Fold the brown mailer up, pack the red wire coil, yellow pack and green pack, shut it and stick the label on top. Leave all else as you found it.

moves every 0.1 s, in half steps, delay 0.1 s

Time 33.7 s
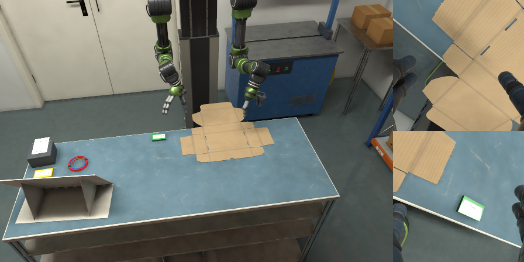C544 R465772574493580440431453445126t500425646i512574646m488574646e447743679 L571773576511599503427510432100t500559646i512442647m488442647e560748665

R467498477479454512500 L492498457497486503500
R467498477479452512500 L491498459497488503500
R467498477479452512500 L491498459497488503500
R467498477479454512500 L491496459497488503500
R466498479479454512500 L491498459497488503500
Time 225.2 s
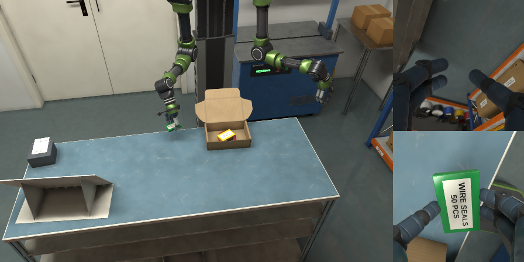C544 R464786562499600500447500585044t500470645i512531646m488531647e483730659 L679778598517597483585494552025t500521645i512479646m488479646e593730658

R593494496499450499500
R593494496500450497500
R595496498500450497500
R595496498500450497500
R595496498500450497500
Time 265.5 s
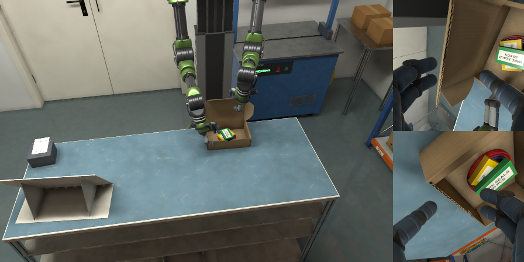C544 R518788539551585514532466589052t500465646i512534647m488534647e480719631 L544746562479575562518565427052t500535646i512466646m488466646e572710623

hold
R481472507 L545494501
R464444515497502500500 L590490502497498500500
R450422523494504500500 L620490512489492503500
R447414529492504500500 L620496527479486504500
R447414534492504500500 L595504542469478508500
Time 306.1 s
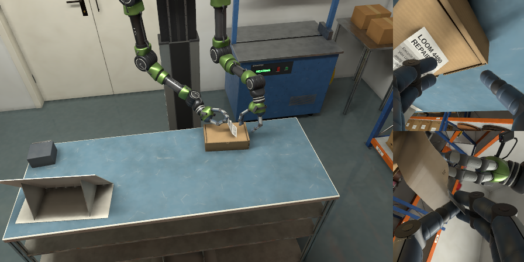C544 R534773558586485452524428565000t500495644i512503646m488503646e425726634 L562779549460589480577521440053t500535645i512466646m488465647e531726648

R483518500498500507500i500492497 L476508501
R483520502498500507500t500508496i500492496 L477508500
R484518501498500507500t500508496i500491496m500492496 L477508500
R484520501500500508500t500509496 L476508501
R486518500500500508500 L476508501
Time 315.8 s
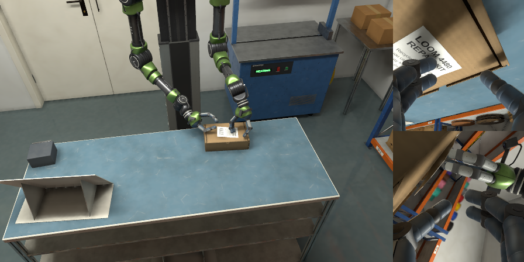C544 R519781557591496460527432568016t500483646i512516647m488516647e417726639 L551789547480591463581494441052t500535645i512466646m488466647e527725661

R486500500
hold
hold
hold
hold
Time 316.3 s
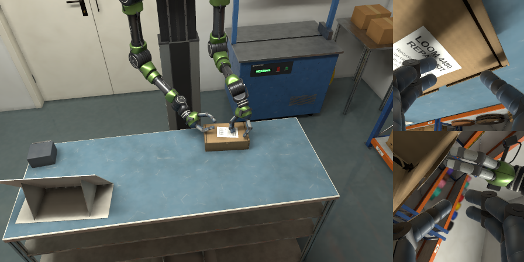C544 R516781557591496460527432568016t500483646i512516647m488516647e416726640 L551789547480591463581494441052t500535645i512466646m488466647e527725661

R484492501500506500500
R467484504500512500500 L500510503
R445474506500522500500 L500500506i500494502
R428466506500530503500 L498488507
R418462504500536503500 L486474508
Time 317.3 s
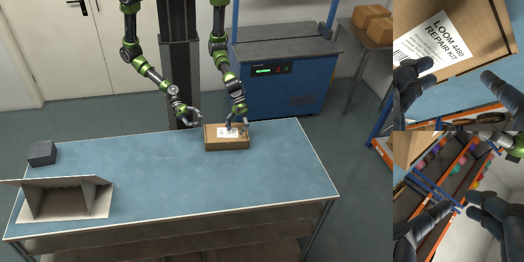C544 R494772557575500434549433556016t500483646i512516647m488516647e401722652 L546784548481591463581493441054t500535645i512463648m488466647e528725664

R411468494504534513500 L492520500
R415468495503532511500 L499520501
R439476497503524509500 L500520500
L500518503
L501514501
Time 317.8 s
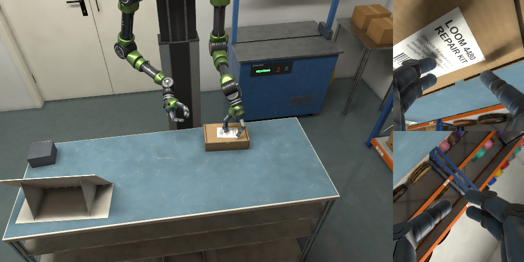C544 R477766555558508419565436541016t500483646i512516647m488516647e393719658 L543788548481591463581493441053t500535645i512465647m488466647e528725664

hold
hold
L501508501
L499498501i500500502
L494486503
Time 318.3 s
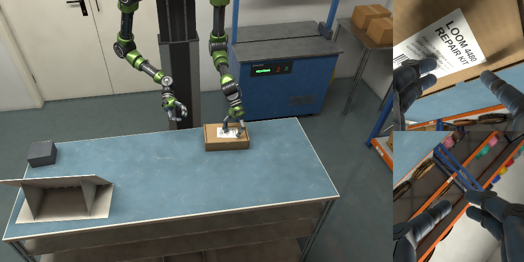C544 R475765555556509418567437539016t500483646i512516647m488516647e392719658 L542789548480591463581494441052t500535645i512466645m488466647e528725664

L482472501i500499502
L469462502
L453474503i500500499
L448496506
L459512503
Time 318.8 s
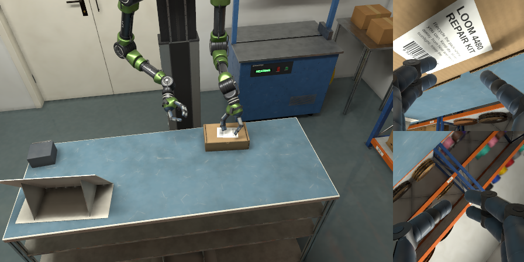C544 R475765555556509418567437539016t500483646i512516647m488516647e392719658 L538784548481591462581493442053t500535645i512466647m488466647e529725665

L477520502
L492520500
L499520501
L500520500
L500518503
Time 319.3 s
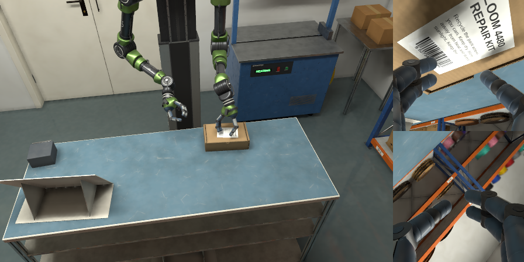C544 R475765555556509418567437539016t500483646i512516647m488516647e392719658 L533788549481591463581493441052t500535645i512466646m488466647e530725665

L501512501
Li500500501
L501510501
Li500499502
hold
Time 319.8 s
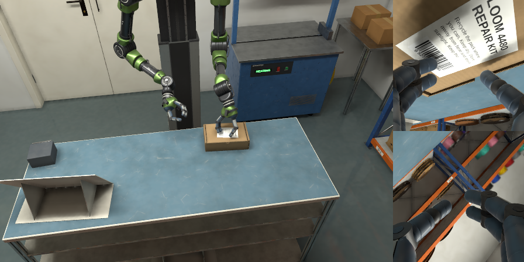C544 R475765555556509418567437539016t500483646i512516647m488516647e392719658 L533789549480591463581494441052t500535645i512467645m488466647e530725665

hold
R500500500t500492500i500508500m500508500 L501496501t500508500i500488502m500492499
Rt500484500i500517500m500516500 L501480501t500509500i500486502
Rt500476500i500524500m500524500 L501450501i500484501
Rt500479500i500521500m500521500 L503422503m500496500
L517408506i500500499
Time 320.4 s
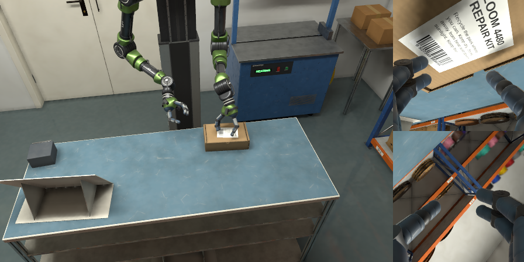C544 R475765555556509418567437539051t500465646i512533647m488533647e392719658 L533785549480591463581493441070t500544645i512454647m488459646e530725665

L535408511i500504499
L559422515
L575436517
L589448520
L593456522
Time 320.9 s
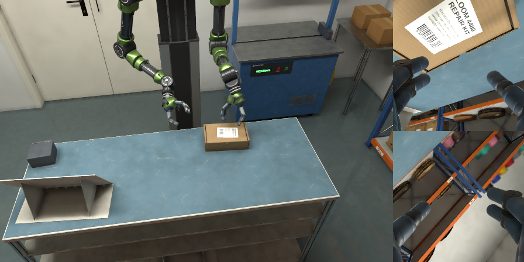C544 R475765555556509418567437539070t500456646i512543647m488543647e392719658 L543768551480591463581493441070t500544645i512456646m488457647e528724667

L596460522
L597464523
L597466523
L599468522
L599468522
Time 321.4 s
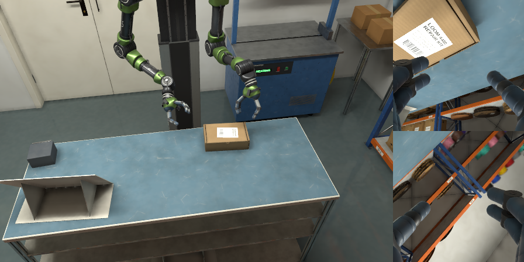C544 R475765555556509418567437539070t500456646i512543647m488543647e392719658 L562761555480591462581493441070t500544645i512456646m488457647e524725665

L593470522
L566476517
L537486512
L513494505
hold
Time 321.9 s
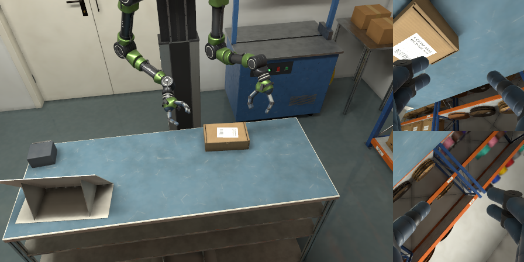C544 R475765555556509418567437539070t500456646i512543647m488543647e392719658 L577756558480591462581493441070t500544645i512456646m488457647e525725658

hold
hold
hold
hold
hold
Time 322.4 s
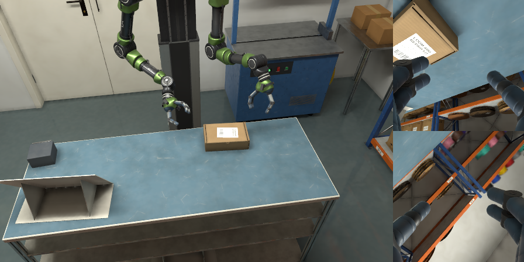C544 R475765555556509418567437539070t500456646i512543647m488543647e392719658 L577756558481591463581493441070t500544645i512456646m488457647e525725658

hold
hold
hold
hold
hold
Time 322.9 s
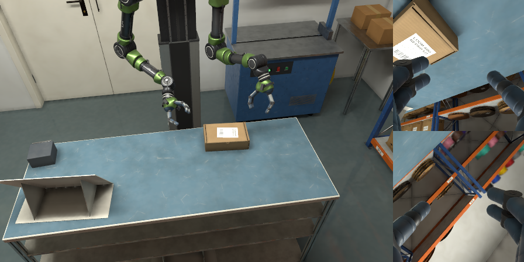C544 R475765555556509418567437539070t500456646i512543647m488543647e392719658 L577756558481591463581493441070t500544645i512456646m488457647e525725658

done
